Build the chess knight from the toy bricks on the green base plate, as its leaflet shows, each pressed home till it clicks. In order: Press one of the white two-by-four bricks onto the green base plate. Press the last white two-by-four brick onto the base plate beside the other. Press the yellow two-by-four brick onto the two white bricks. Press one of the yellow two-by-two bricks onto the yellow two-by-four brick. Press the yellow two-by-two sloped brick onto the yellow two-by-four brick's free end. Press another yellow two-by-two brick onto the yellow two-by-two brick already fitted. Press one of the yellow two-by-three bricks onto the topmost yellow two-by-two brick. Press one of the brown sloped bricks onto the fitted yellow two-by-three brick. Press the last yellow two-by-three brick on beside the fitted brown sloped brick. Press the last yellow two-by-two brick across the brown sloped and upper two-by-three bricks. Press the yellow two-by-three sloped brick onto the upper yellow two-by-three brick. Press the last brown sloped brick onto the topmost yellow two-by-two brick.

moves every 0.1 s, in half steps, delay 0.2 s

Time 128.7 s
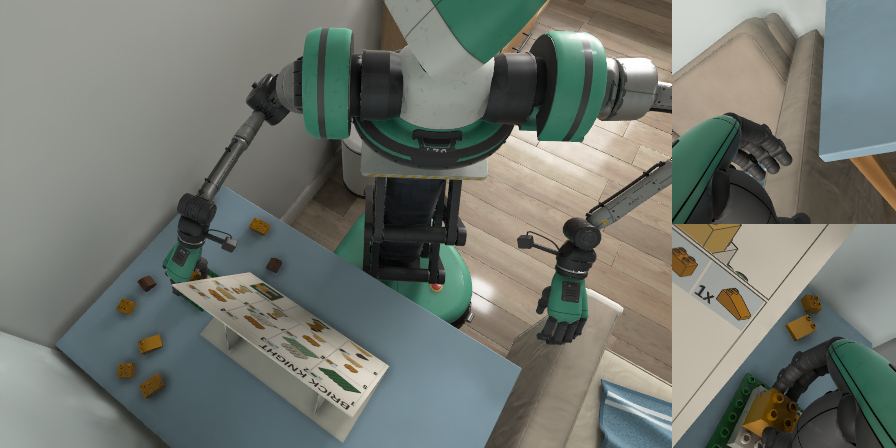C563 R405750341501600501443501418027t515525624i523567625m507567624r490542556l478542551e451700439 L602741310497599483516517597045t515483624i521423625m504422625r488422622l473420609e668652381

Rt500499500i500502500m500502500
Rt500498500i500503500m500503500
Rt500492500i500507500m500508500r500500503l500499503
R500496500t501493500r500499503
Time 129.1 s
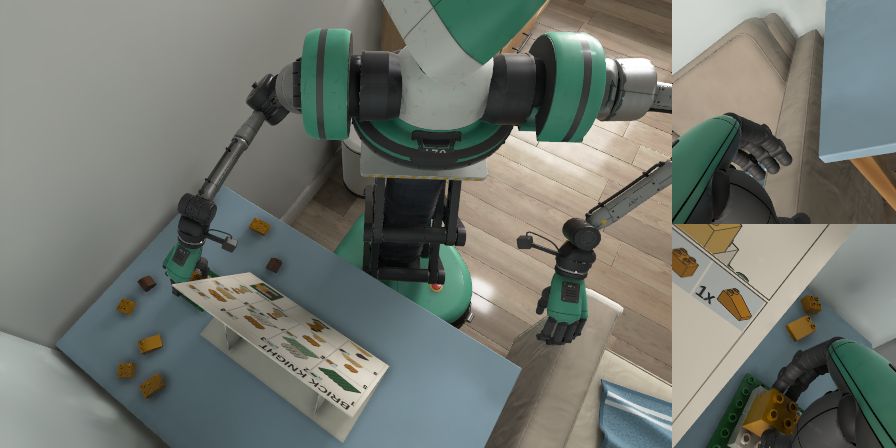C563 R405750342501600500443501418032t514523624i523570625m507570624r490542556l478542551e451700439 L602741310497599483516517597045t515483624i521423625m504422625r488422622l473420609e668652381

R500474500t501495500m500505501r500498507l501498506
R500452506500506500500i500502500l500499504
R497448537496532499500l500500503
R496458573494562498500r500500502l500500502
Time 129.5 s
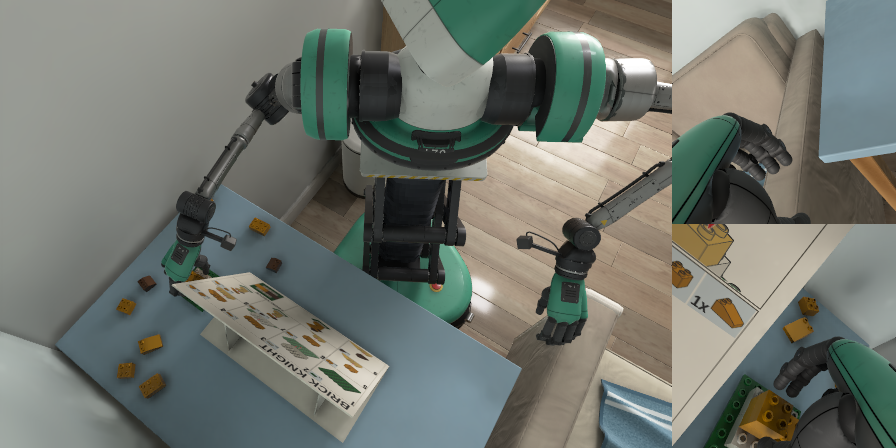C563 R405745342501600500441501419045t515516624i523576625m507577625r490540562l478540556e451699440 L602741310497599483516517597045t515483624i521423625m504422625r488422622l473420609e668652381

R496480590494582498500r500500502
R497500588494588500500r500500502e571512521
R497510580494590500500r500500502l501500501e532486528
R495512575493590502500t500501500l501499501e508478526
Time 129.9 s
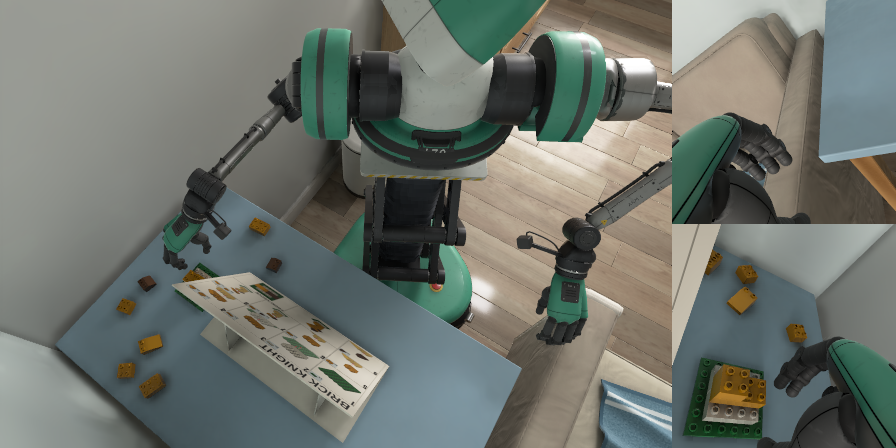C563 R404740358501600495408498460046t515516624i523577625m507577625r490540565l478540558e467703445 L602741310497599483516517597045t515483624i521423625m504422625r488422622l473420609e668652381

R496512573494590504500e502488513
R498514571494588504500e497498503
R498512571496588505500e499510491
R496512571496590505500e493514483
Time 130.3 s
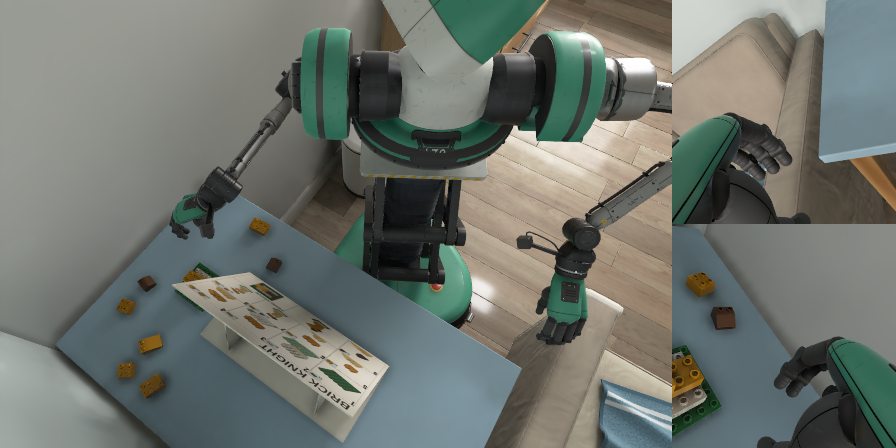C563 R403742374494599491403496525045t515517624i523577625m507577625r490540566l479539559e469700448 L602741310497599483516517597045t515483624i521423625m504422625r488422622l473420609e668652381

R496512573498590506500e490516480
R496516577500590506500e491516478
R497518580500588506500e504524472
R495520579502580507500t500499500
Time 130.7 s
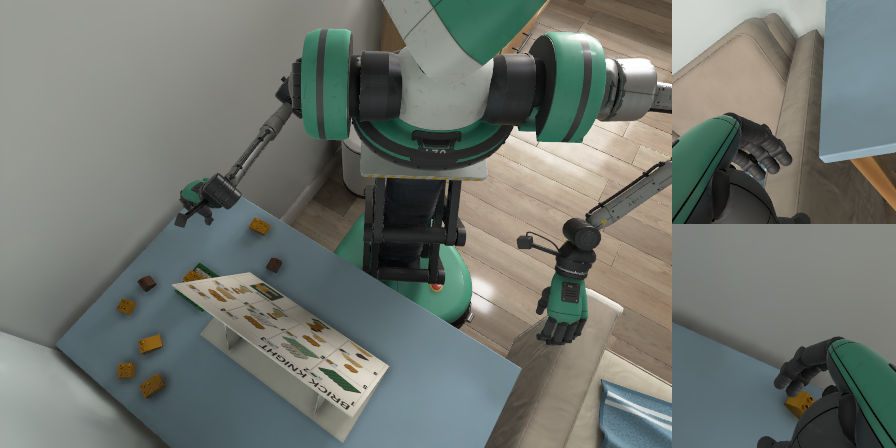C563 R402745390485599496438494579045t515517624i523577625m507577625r490540566l479539559e468703445 L602741310497599483516517597045t515483624i521423625m504422625r488422622l473420609e668652381

R497522569502560505500
R499522551501536503500
R499514527502518501500
R499506510
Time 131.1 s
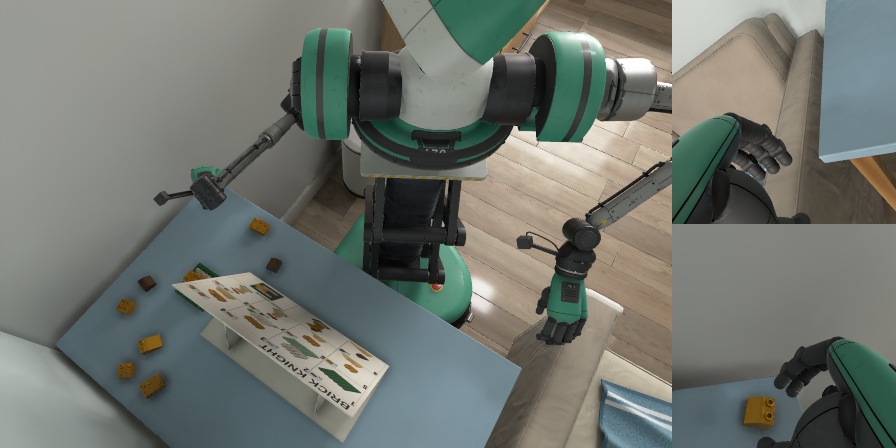C563 R401749404481598504478492597046t515516624i523577625m507577625r490540566l479539559e472708440 L602741310497599483516517597045t515483624i521423625m504422625r488422622l473420609e668652381

hold
hold
R500526506
R500550513t500503500i500498500m500497500e509500503
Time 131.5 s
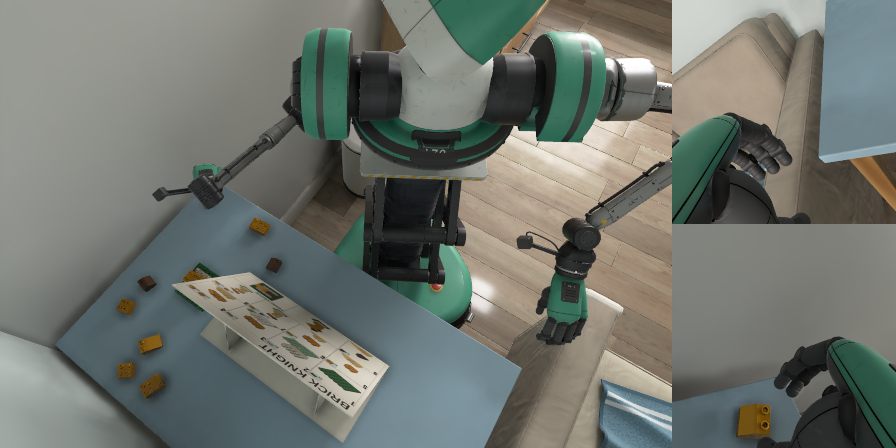C563 R401750405481598505481491598046t515516624i523577625m507577625r490540566l479539559e472708440 L602741310497599483516517597045t515483624i521423625m504422625r488422622l473420609e668652381

R496556511t500508500i500493500m500492500e506502500
R494548506t500512500i500489500m500488500e502504494
R496530501t500511500i500489500m500488500
Rt500508500i500496500m500495500
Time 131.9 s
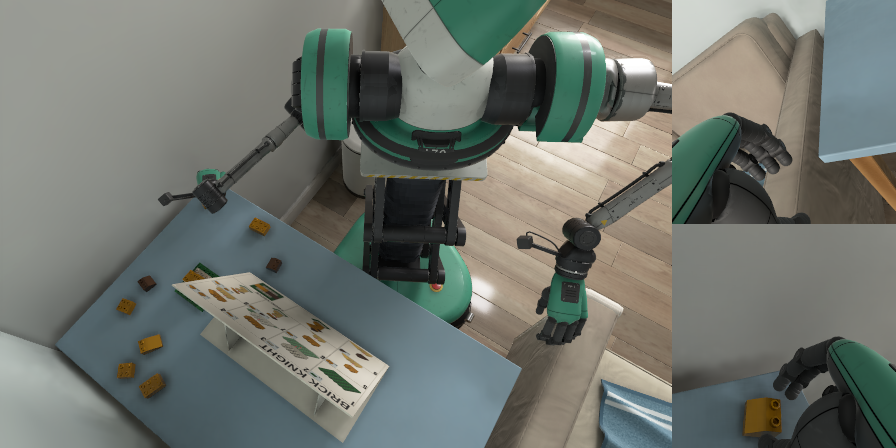C563 R400761407482598505481491598032t515523624i523570625m507570625r490540566l479539559e474709439 L602741310497599483516517597045t515483624i521423625m504422625r488422622l473420609e668652381

Rt500503499m500499499
Rt501514496i499492498m499496497r500501498l500501498
Rt502524492i498486496m499490496r500500497l500500497
Rt503527490i498485495m499489495
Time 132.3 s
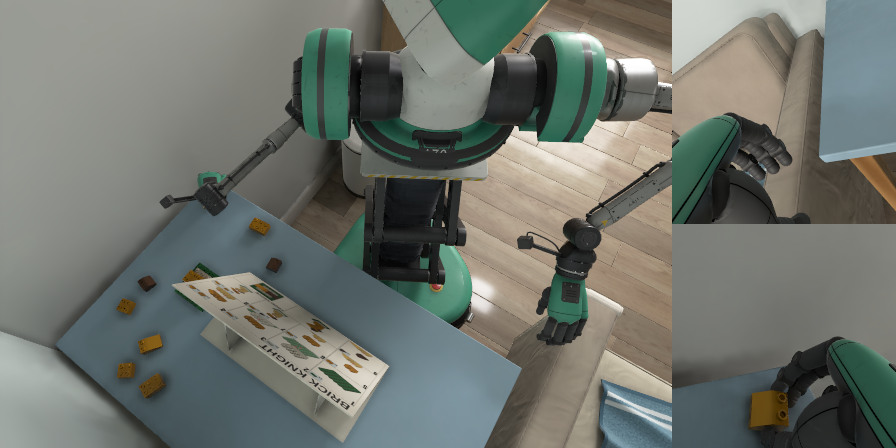C563 R400761407481598505481492598025t515526624i524569626m506564625r490540566l479539559e474709439 L602741310497599483516517597045t515483624i521423625m504422625r488422622l473420609e668652381

R501500503t503527490i498482494m500491497r500500497l501500498
R499484502t503527490i497481494m500493498r500500497l501501498
R501466496500498500500t502522493i497481495m500497500r500500497l501501498
R506456477500484500500t502517495i497484496m500500501r500500497l500500498
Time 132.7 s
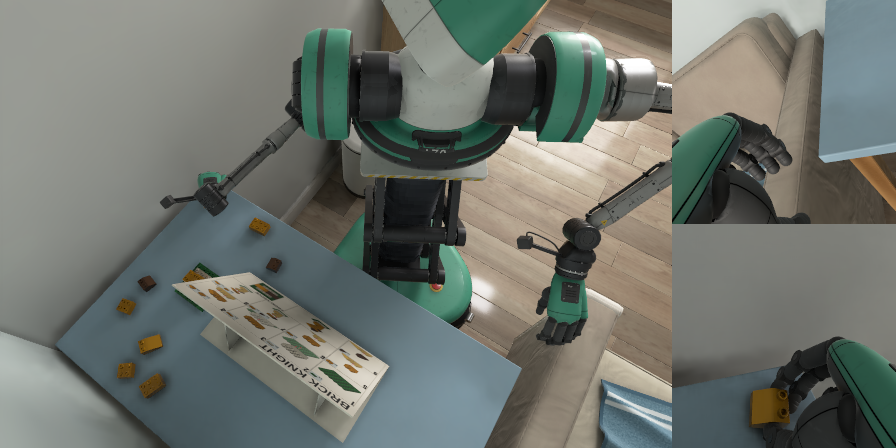C563 R400760407481598505481491598019t515529623i525569625m506558623r490540562l479540555e474709439 L602741310497599483516517597045t515483624i521423625m504422625r488422622l473420609e668652381

R513456456498468499500r500500497l500500498
R518458436496454499500i497483495l500500498e477468534
R522464425496444499500r500501498l500501498e461456544
R525476418497438497500t502519494i497482495m501499499
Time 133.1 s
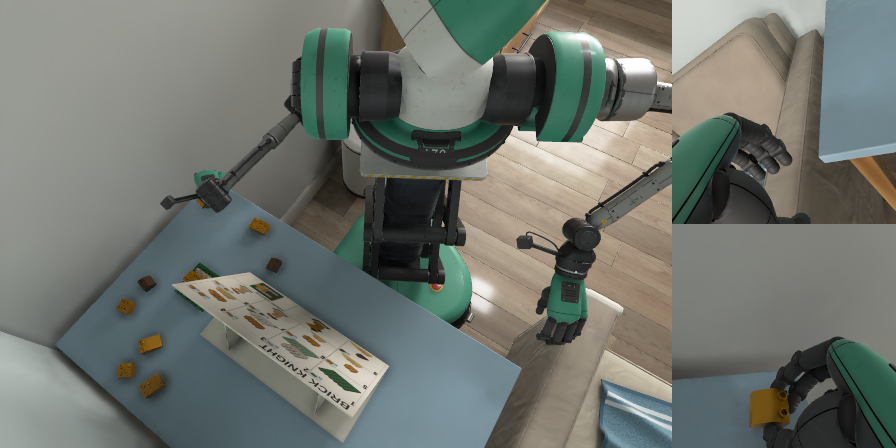C563 R402751399481598500461493592020t515529624i525570626m506559624r491540559l479540553e472705444 L602741310497599483516517597045t515483624i521423625m504422625r488422622l473420609e668652381

R526484414498434495500t503522492i497481494m500497498r499501499
R524486413497434497500t503525491i497479493m500496498r499501499l500501499
R522486412495434496500t503526490
R520484414496434494500t503527490i496477493m500494498r500501499
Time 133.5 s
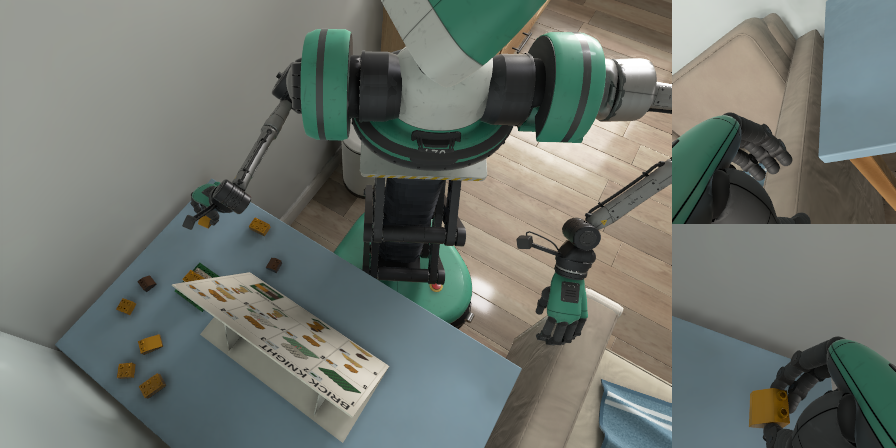C563 R408747381486599490424495565020t515529623i525569626m506559623r490541557l479541551e465699448 L602741310497599483516517597045t515483624i521423625m504422625r488422622l473420609e668652381

R516480412496434492500r500502499
R511476415498436493500e449476495
R504470417499436491500e442474490
R497460418498436489500e440472485
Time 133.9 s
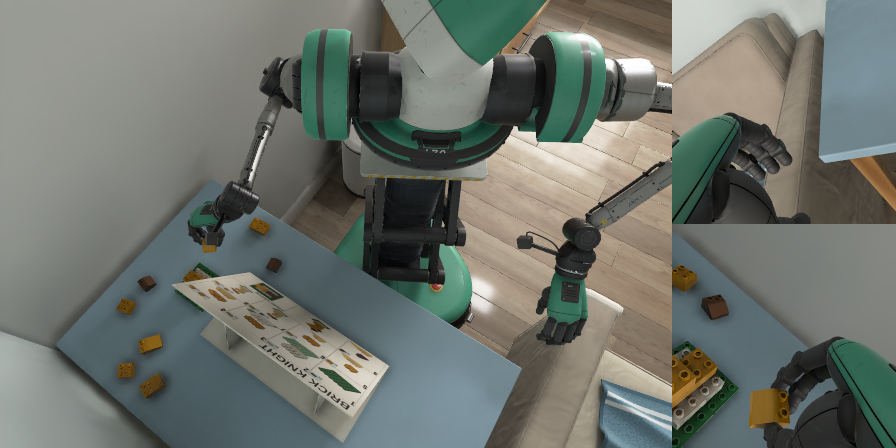C563 R412743362497599484403501522019t515530624i524569626m505558624r490543556l478542551e456695448 L602741310497599483516517597045t515483624i521423625m504422625r488422622l473420609e668652381

R487452421498436487500
R473444431500438487500t504527490m501496499
R462438444502440488500
R462444457501440490500
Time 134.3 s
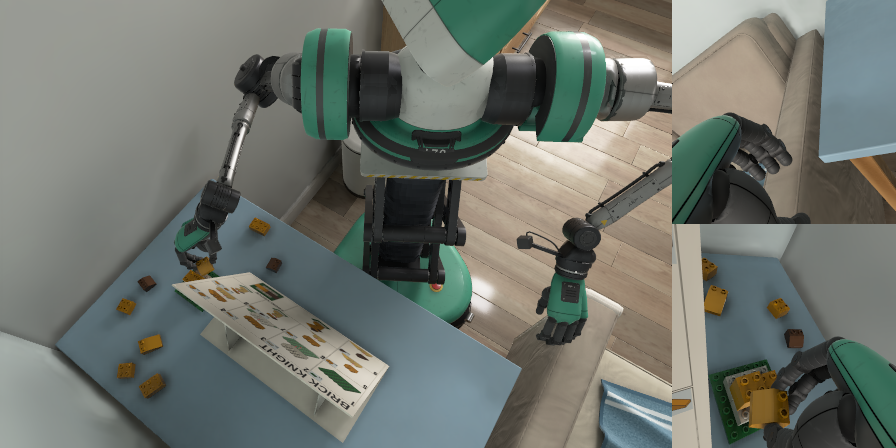C563 R411734346513598487403510476019t515530624i524569626m505558624r490543556l478542551e443689443 L602741310497599483516517597045t515483624i521423625m504422625r488422622l473420609e668652381

R468458465500438494500
R475476474498438499500
R481488483496436505500
R487502489493436508500t502527490i497476492e490482503
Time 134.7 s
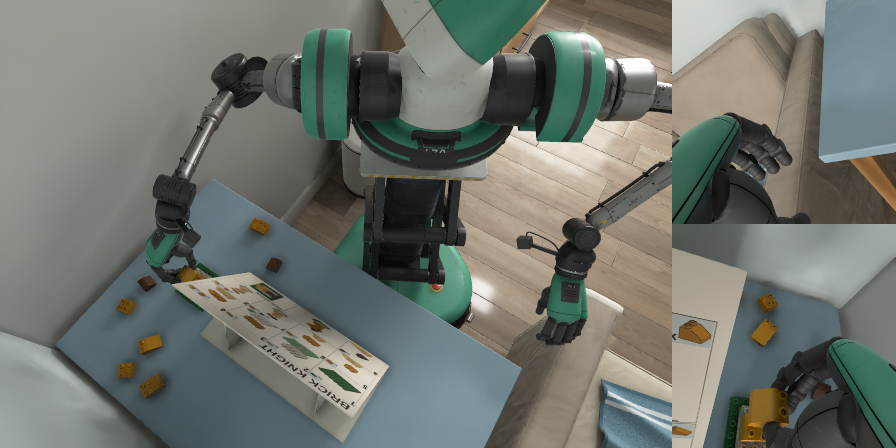C563 R404725339522598496424515436019t516530624i524570626m506558624r490543556l478542551e434683439 L602741310497599483516517597045t515483624i521423625m504422625r488422622l473420609e668652381

R491512495491436507500
R496520499487438506500
R497524501485438505500
R497524503486436504500
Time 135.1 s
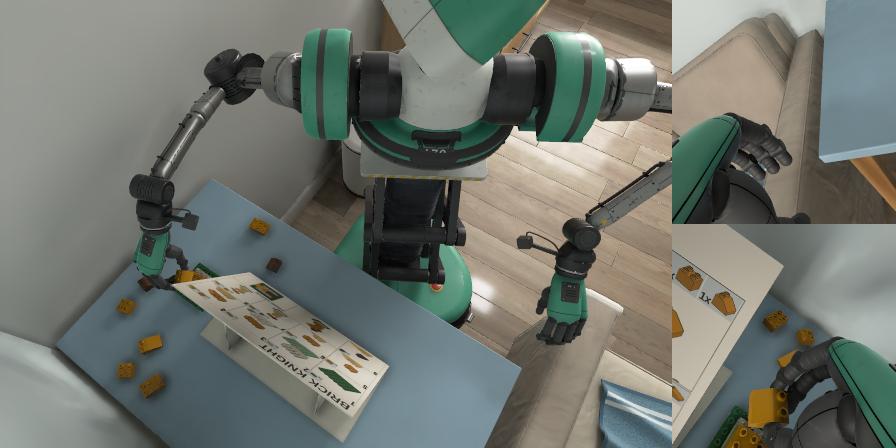C563 R402727337518598499462506408019t515530624i525569626m506558624r490543556l478542551e432680439 L602741310497599483516517597045t515483624i521423625m504422625r488422622l473420609e668652381

R495522502489436502500
R494516504491436501500
R494512504491436501500
R492502504496436501500
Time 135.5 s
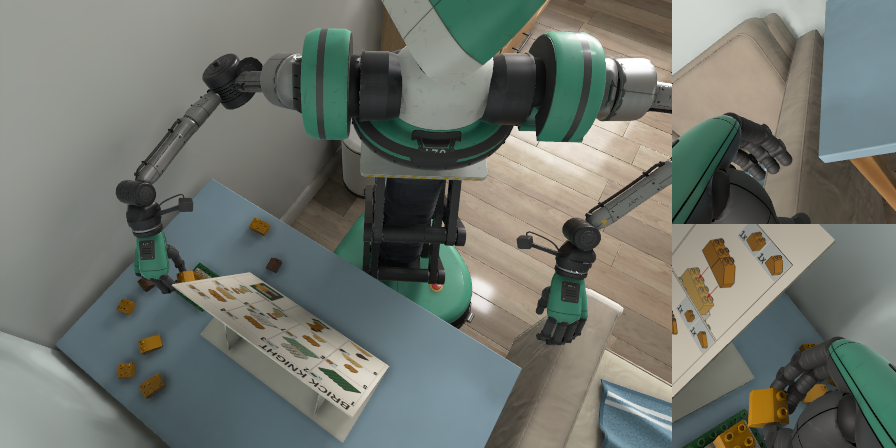C563 R402732338517598499507497400019t515530624i525569626m506558624r490543556l478542551e430682435 L602741310497599483516517597045t515483624i521423625m504422625r488422622l473420609e668652381

R490498505500434500500i496475491m500497499
R492498506500434500500
R495504507500434500500
R498508506502434501500
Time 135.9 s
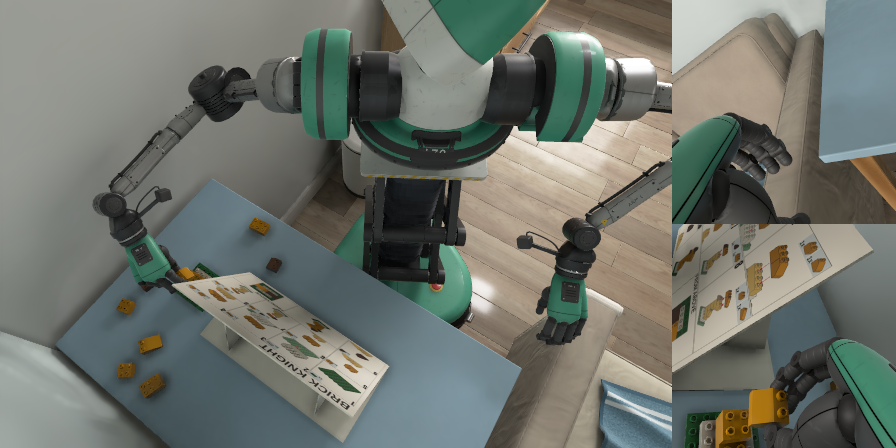C563 R400732339517598504553494415019t515530624i525569626m506558624r490543556l478542551e423680424 L602741310497599483516517597045t515483624i521423625m504422625r488422622l473420609e668652381

R499510504502436501500e467462437
R501510504500436500500e469458436
R502512507500434500500e474452436
R500512506500436500500
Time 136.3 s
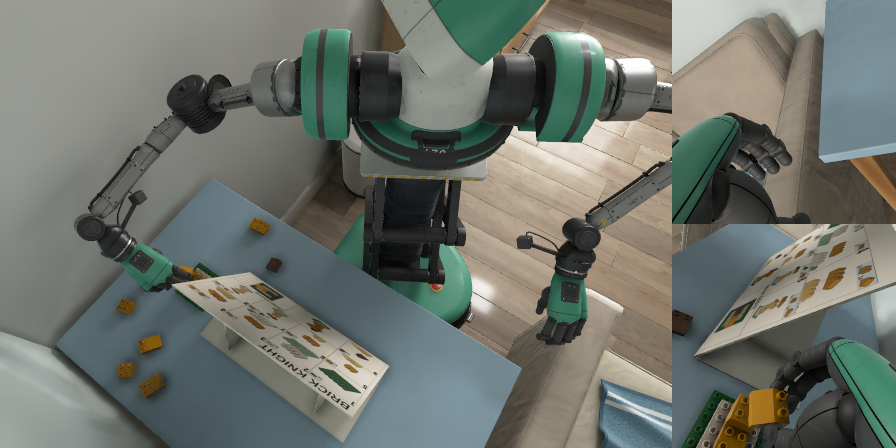C563 R399735341513598512586494449019t515530624i525569626m506558624r490543556l478542551e416672410 L602741310497599483516517597045t515483624i521423625m504422625r488422622l473420609e668652381

R499512508500438500500
R501514509501438498500
R502516507501436498500
R504516506501438498500
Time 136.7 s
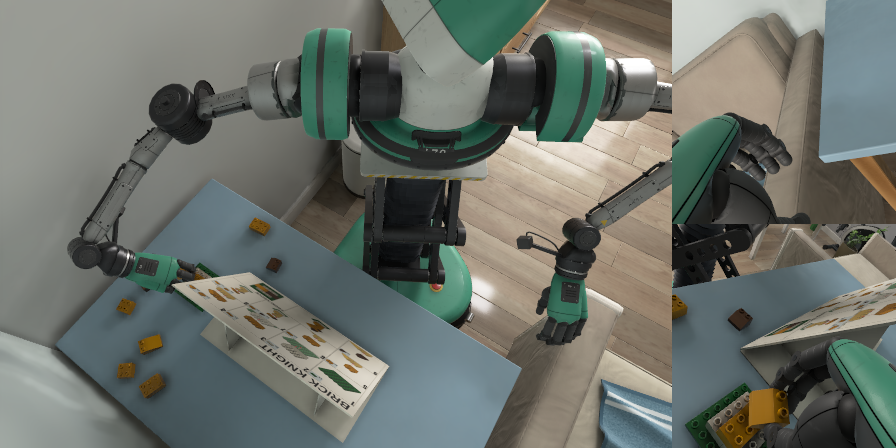C563 R399737343507598516600493494019t515530624i525569626m506558624r490543556l478542551e414669398 L602741310497599483516517597045t515483624i521423625m504422625r488422622l473420609e668652381

R504516506501440498500e508516467
R505514504503444499500t504525491m500499500e506504472
R503512503502450501500t505526491e502498477
R503510503500460500500t504525491e500498487
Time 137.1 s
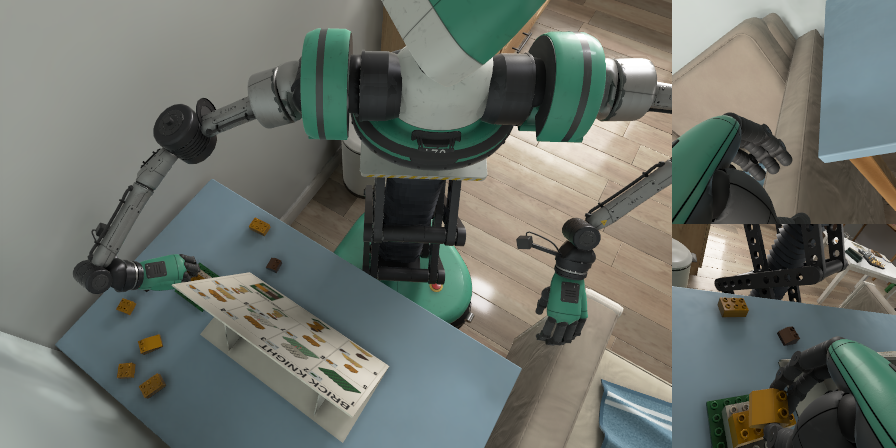C563 R399740344502598518592492537019t515530624i525569626m506558624r490543556l478542551e416673391 L602741310497599483516517597045t515483624i521423625m504422625r488422622l473420609e668652381

R501506504500470500500t505526490
R501504503502484501500t504525491
Rt504519494i496480493m501501500
R500500500
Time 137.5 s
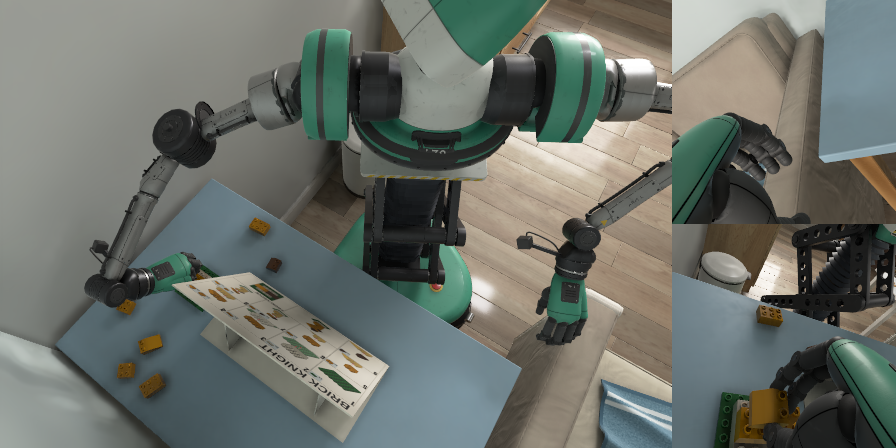C563 R399742345498598518582491557019t515529624i525569626m506558625r490543556l478542551e416673389 L602741310497599483516517597045t515483624i521423625m504422625r488422622l473420609e668652381

Ri496480494
R500500500499500497500
R499504502494504492500
R497508501490508486500
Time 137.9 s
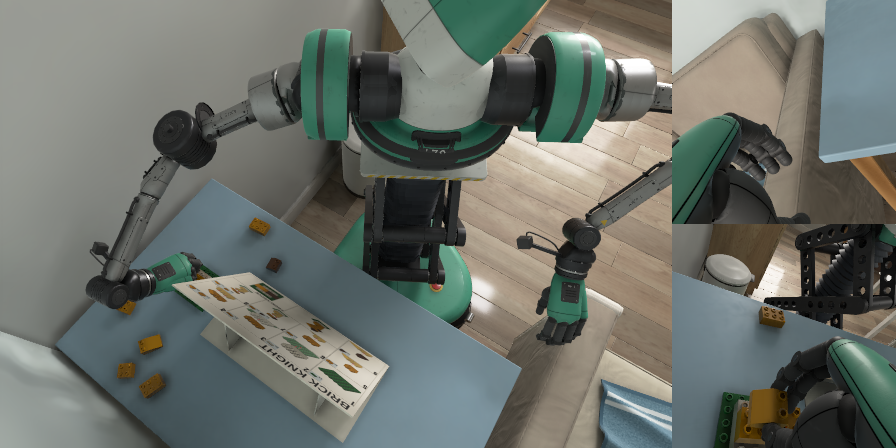C563 R399742345498598518581491557020t516529624i524569626m506558624r490543556l478542551e416673389 L602741310497599483516517597045t515483624i521423625m504422625r488422622l473420609e668652381

R495516502493506489500
R499524502498502495500
R503524499
R503518499
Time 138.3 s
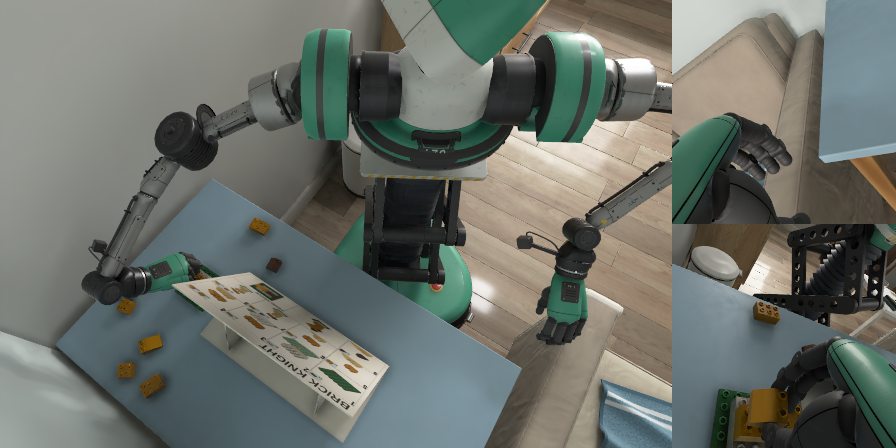C563 R399745345506599513583487555020t516529624i524569626m506558624r490543556l478542551e417675388 L602741310497599483516517597045t515483624i521423625m504422625r488422622l473420609e668652381

R503520499t501523492i497479493m500502502
R503522499t500526490i497477492
R501526498t501529489i498481494m499493497
R500528500t501529489
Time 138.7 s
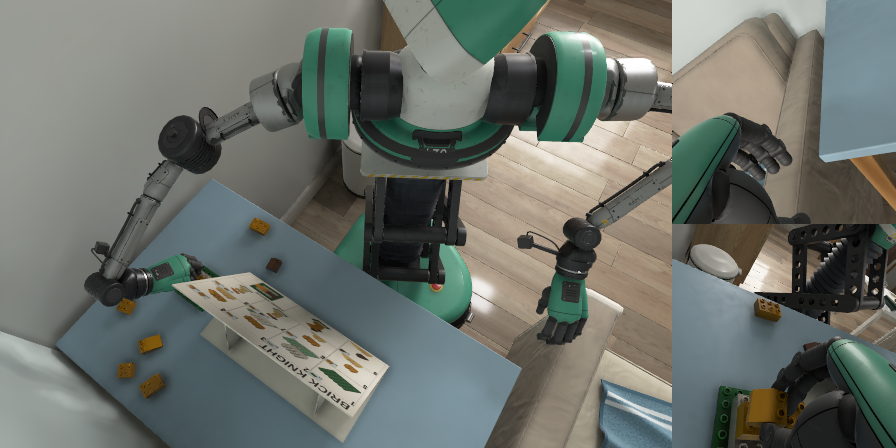C563 R399746345507599513583487555019t517528624i523569626m506556622r490543556l478542551e417676387 L602741310497598483516517597045t515483624i521423625m504422625r488422622l473420609e668652381

R502532501m500494499
R501534498
R497536497
R497540497
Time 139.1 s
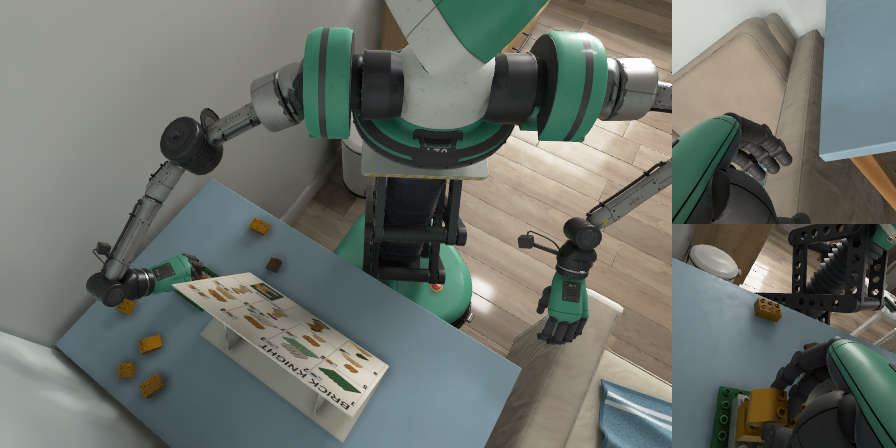C563 R400747345507599513583487555017t517529624i525569626m506552618r490543556l478542551e418677387 L603741310497598483516517597045t515483624i521423625m504422625r488422622l473420609e668652381

hold
R497540497
hold
hold
R499518497499500502500
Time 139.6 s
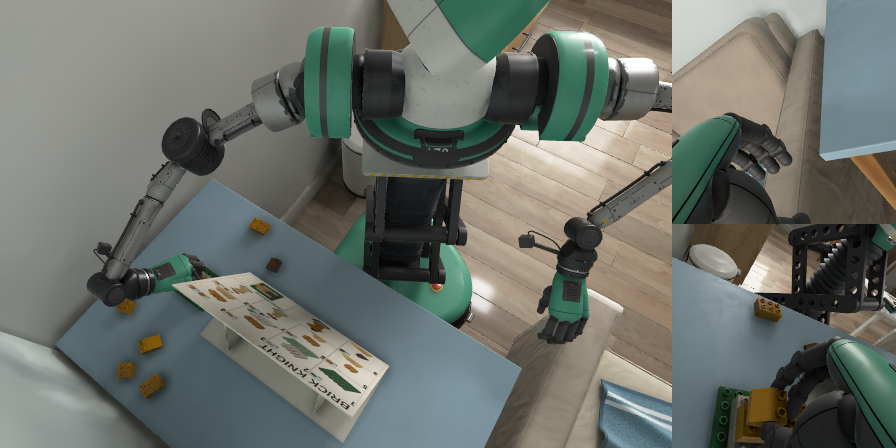C563 R400747345508599513582486555017t517529624i525569626m506552617r490543556l478542551e418677386 L603741310497598483516517597045t515483624i521423625m504422625r488422622l473420609e668652381

R500502500500500500500
R500500500
R500500500
hold
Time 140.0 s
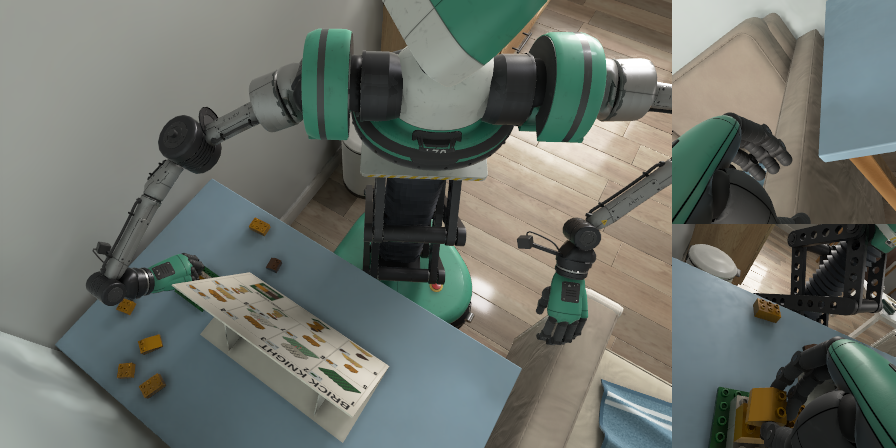C563 R400747345509599513582486555016t518530624i525570626m506551620r490543556l478542551e417676388 L602741310497599483516517597045t515483624i521423625m504422625r488422622l473420609e668652381

hold
R500502500500500500500t500524491i497482495m500499500
Rt500526490i497481494
R500502500500498500500t500527489i497480494m500498499
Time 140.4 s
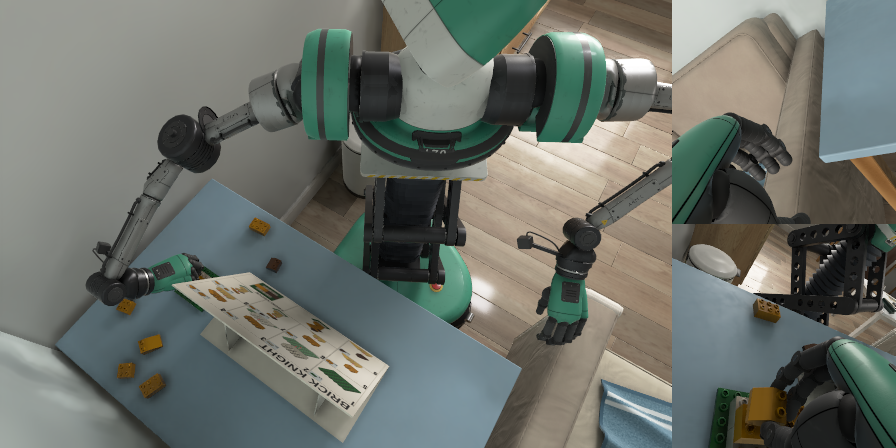C563 R400747345508599513582486555016t518529624i525570626m506551620r490543556l478542551e417676388 L602741310497599483516517597045t515483624i521423625m504422625r488422622l473420609e668652381

R499502496497488501500
R497500490496478501500
R498502493498482499500
R499504496500492500500t499523492i497481495m500498499
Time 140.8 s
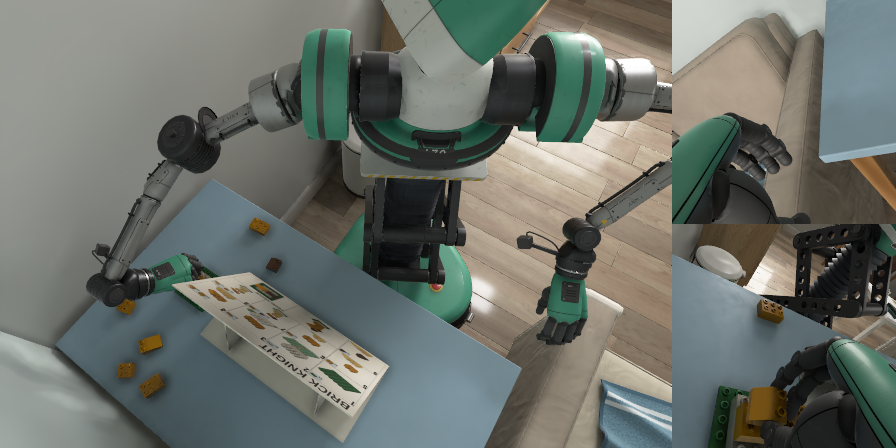C563 R400747344507599511578487562016t518530624i525570626m506551620r490543556l478542551e417676387 L602741310497599483516517597045t515483624i521423625m504422625r488422622l473420609e668652381

R500506500t499519494i497483496m500500501
R500508500t499522492i497482495m500498499
R500510500t500525490i497480494m500497499
R500514500t500527490
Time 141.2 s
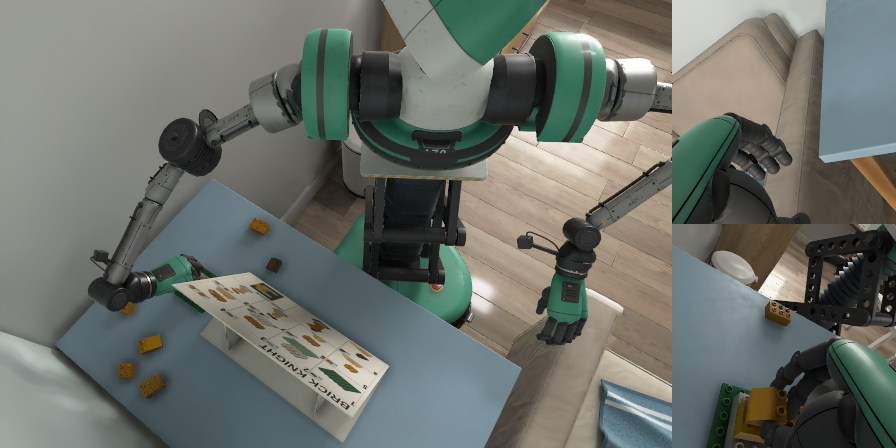C563 R400747344507599512575487565016t518530624i525570626m505551619r490543556l478542551e418676386 L602741310497599483516517597045t515483624i521423625m504422625r488422622l473420609e668652381

R498518499
R498522499i496480494
R498526499t501527489m500499502
R498530499
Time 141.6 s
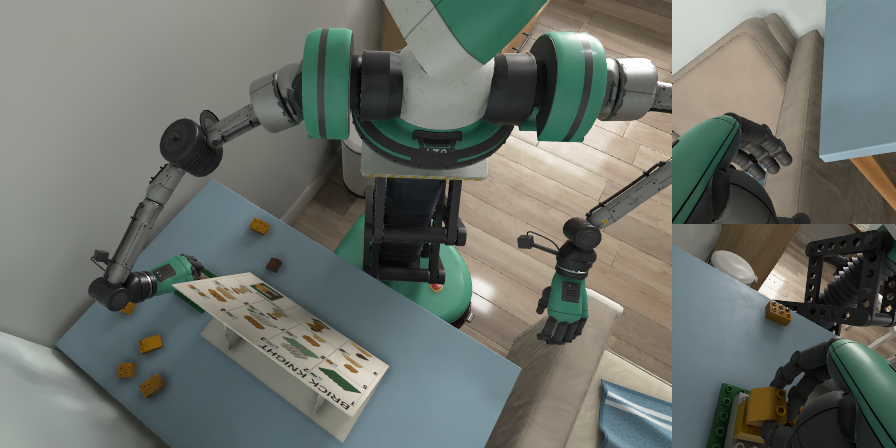C563 R400747344507599511575487565016t518530624i526570626m505551618r490543556l478542551e418677386 L602741310497598483516517597045t515483624i521423625m504422625r488422622l473420609e668652381

R499534497
R499536497
R497536497
hold
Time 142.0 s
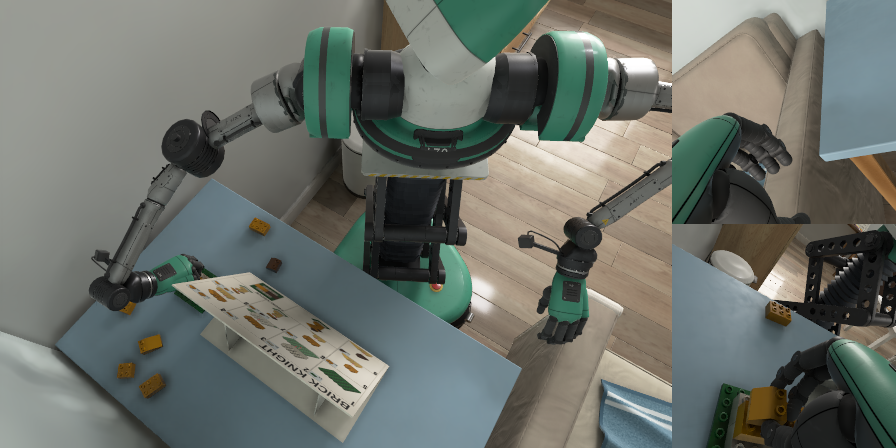C563 R400748344508599511575487565015t518531624i525571626m505550616r490543556l478542551e418677385 L603741310497598483516517597045t515483624i521423625m504422625r488422622l473420609e668652381

hold
R498516499499500502500
R500500500500500500500
R500498500
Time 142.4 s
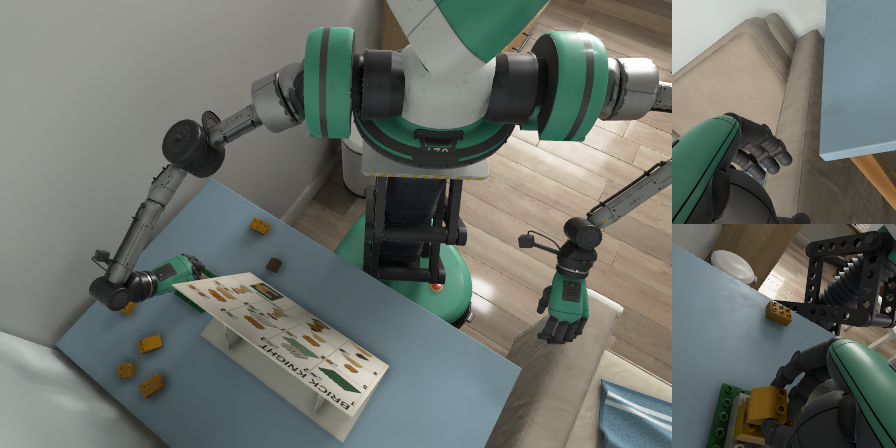C563 R400747344508599510575487565015t518531624i525571626m505550616r490543556l478542551e418677386 L603741310497598483516517597045t515483624i521423625m504422625r488422622l473420609e668652381

hold
hold
Rm500499501
hold
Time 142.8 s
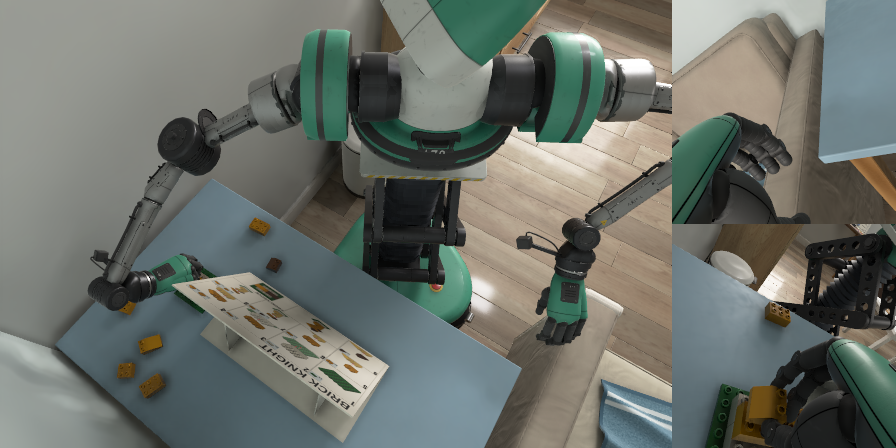C563 R400747344508599511575486565014t518531623i525571626m505549619r490543556l478542551e417676387 L602741310497599483516517597045t515483624i521423625m504422625r488422622l473420609e668652381

hold
R498504493504498501500e502498482
R496502486508494503500e506496466
R496502486t500525490m500499500
R498504493
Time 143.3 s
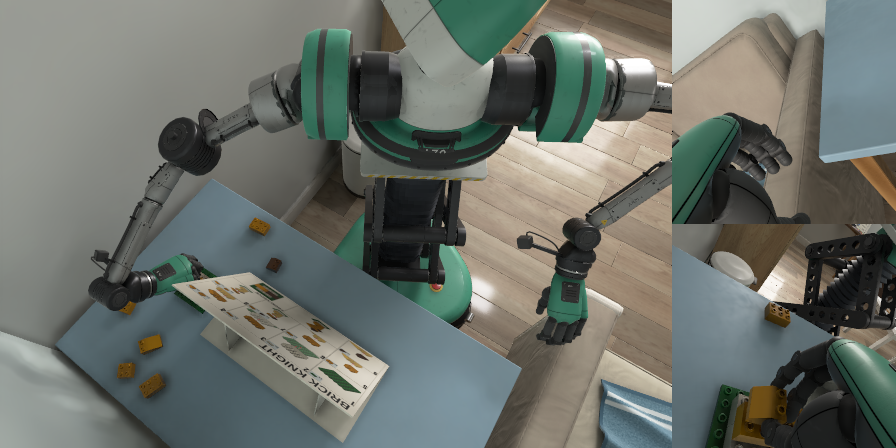C563 R400747344508599513574486566014t518531623i525571626m505549619r490543556l478542551e418676384 L602741310497598483516517597045t515483624i521423625m504422625r488422622l473420609e668652381

R500506500
R500508500
R500510500
R498514499
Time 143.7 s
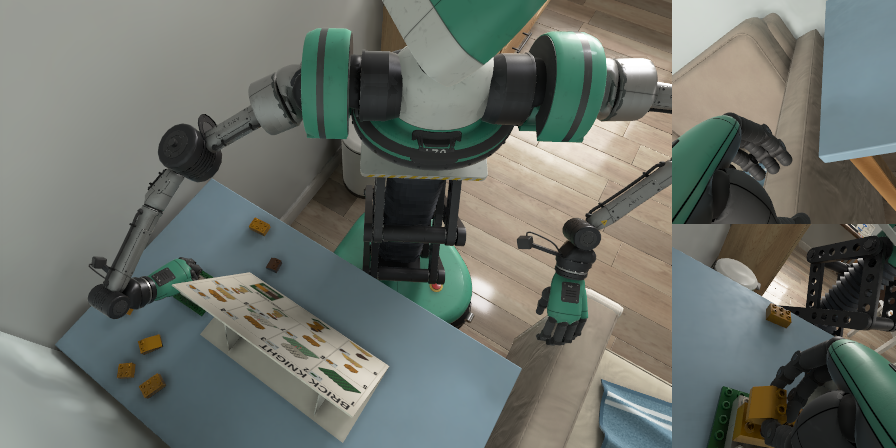C563 R400747342507599514573485567014t518531624i525571626m505549618r490543556l478542551e418676382 L602741310497599483516517597045t515483624i521423625m504422625r488422622l473420609e668652381

R498518499m500498500
R498522499
R498526499t500526490m500501503
R498530499
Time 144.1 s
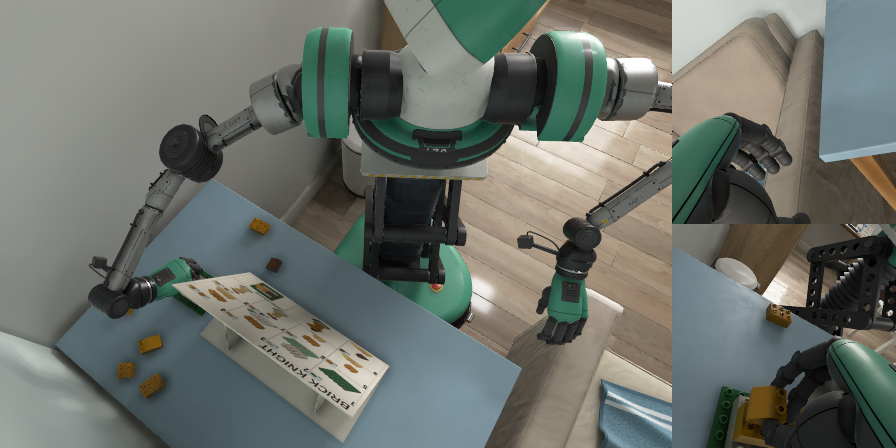C563 R400747343508599514573485566014t518531623i525571626m505549617r490543556l478542551e419676382 L602741310497598483516517597045t515483624i521423625m504422625r488422622l473420609e668652381

R499534497
R499536497
R499536497
R497536497
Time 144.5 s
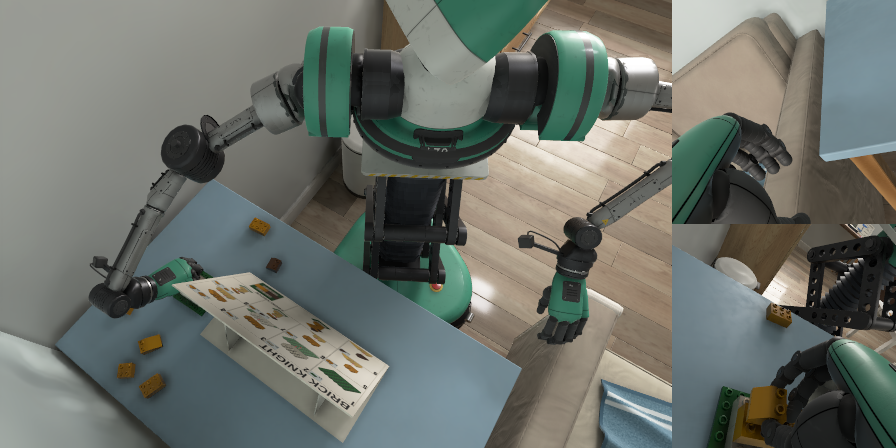C563 R400748343508599514573485567014t518531624i525571626m505548615r490543556l478542551e419677381 L603741310497598483516517597045t515483624i521423625m504422625r488422622l473420609e668652381

hold
hold
R498516499502500501500
R500498500500500500500
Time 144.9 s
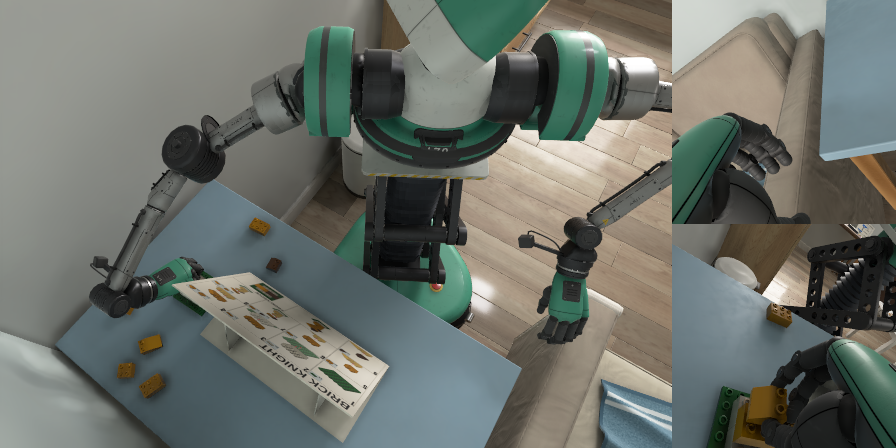C563 R400748343508599514573485567014t518531623i525571626m505548615r490543556l478542551e419677381 L603741310497598483516517597045t515483624i521423625m504422625r488422622l473420609e668652381

R500496500
hold
Rt500525490m500500501
hold
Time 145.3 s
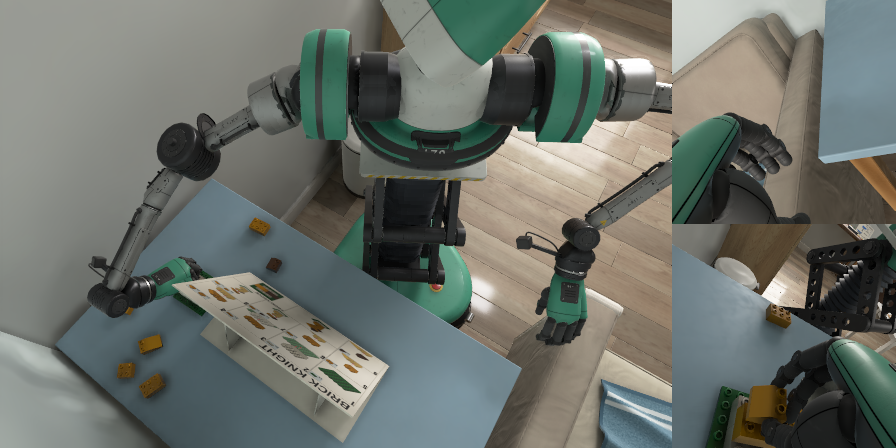C563 R400747343509599513573484567014t518532623i525572627m505548619r490543556l478542551e418675383 L602741310497599483516517597045t515483624i521423625m504422625r488422622l473420609e668652381

Rt500521492i497480495m500501501
Rt499516495i497482496m501503502
Rt499519493i497481495m501502501
R498502493501498503500t500522492i496479494m501500500
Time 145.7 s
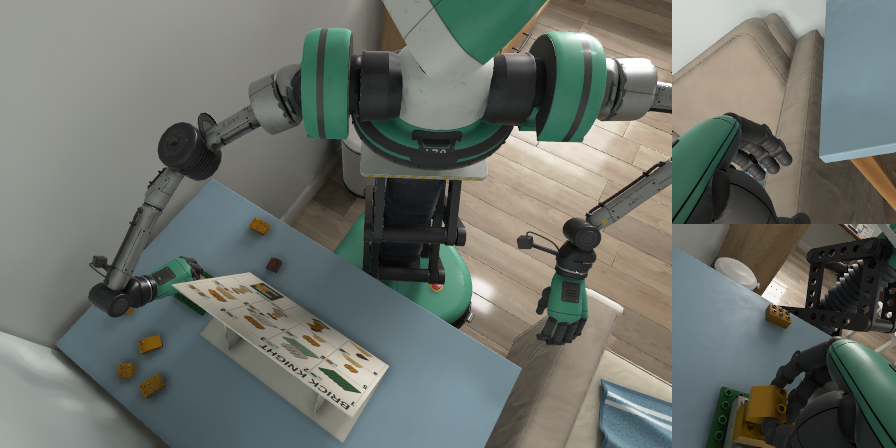C563 R400747343508599514573485567014t518532624i525572627m505549619r490543556l478542551e418676383 L602741310497599483516517597045t515483624i521423625m504422625r488422622l473420609e668652381

R495502485503496503500t501525490i496478493m500498499e505498474
R496502486503496503500
R498504493
R501506498t501524491i497478494
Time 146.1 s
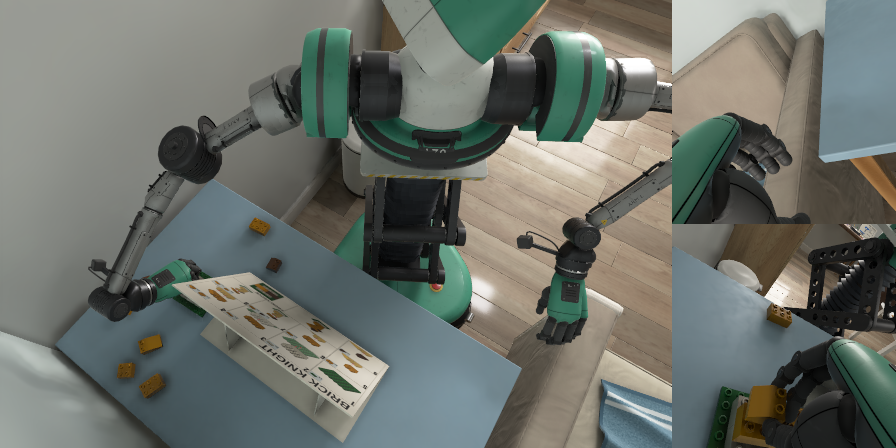C563 R399747341506599515572485568013t517532623i524572627m506549618r490543556l478542551e419675380 L602741310497599483516517597045t515483624i521423625m504422625r488422622l473420609e668652381

R500506500
R500508500t501521492i498480495
R500512500t501524490i497478494m500498499
R501514498
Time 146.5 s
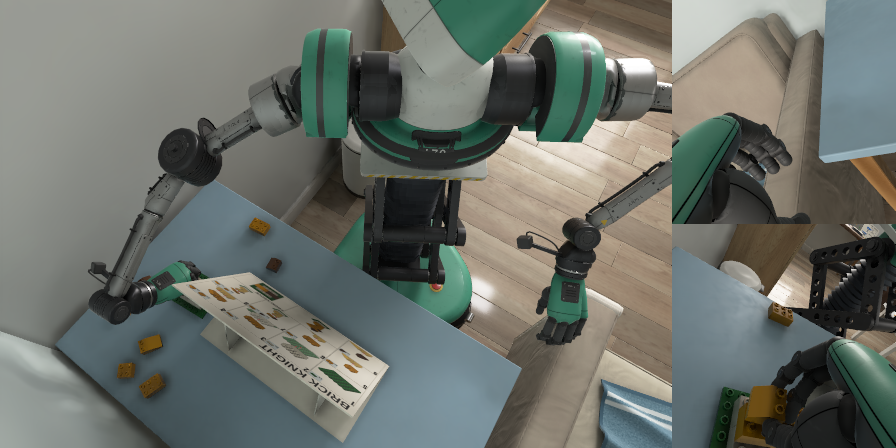C563 R399748341506599516572485568013t517532623i525572627m506548617r490543556l478542551e419676379 L602741310497599483516517597045t515483624i521423625m504422625r488422622l473420609e668652381

R501518498t502526490i496476493m500497500
R501520498m500498501
R501524498
R499526496t501527489m500504506
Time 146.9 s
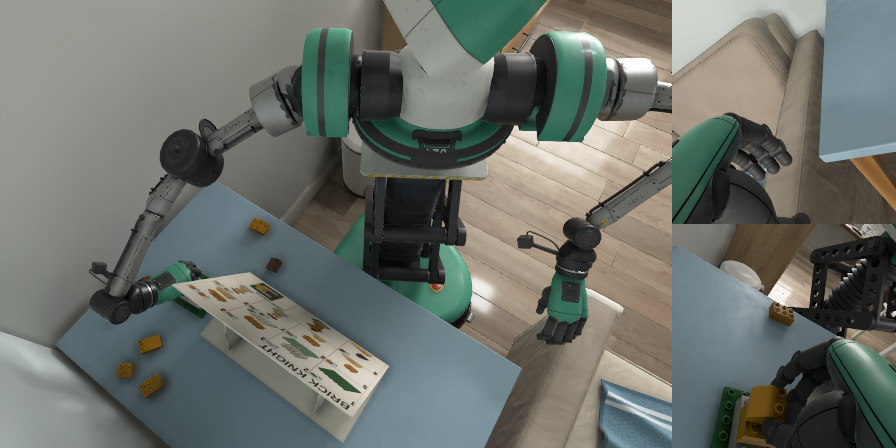C563 R399748341506599515572485568011t518532623i525572627m505545614r490543556l478542551e419676379 L602741310497598483516517597045t515483624i521423625m504422625r488422622l473420609e668652381

R499528496
hold
hold
R501508498500500500500
